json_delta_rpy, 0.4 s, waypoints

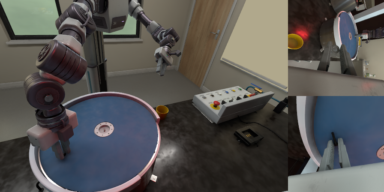R 377 -773 191, 5 -12 -99, 1 99 -12, 13. L 526 -275 292, 13 -87 -48, -59 -45 67, 23. Camera 661 -908 610, -25 77 -59, 92 37 9

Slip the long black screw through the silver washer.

{"right": {"position": {"x": 0.3, "y": -0.2, "z": -2.8}, "rotation": {"roll": -0.2, "pitch": 0.2, "yaw": 0.0}, "grip": 0.00}, "left": {"position": {"x": 0.2, "y": -0.7, "z": 0.1}, "grip": 0.13}}
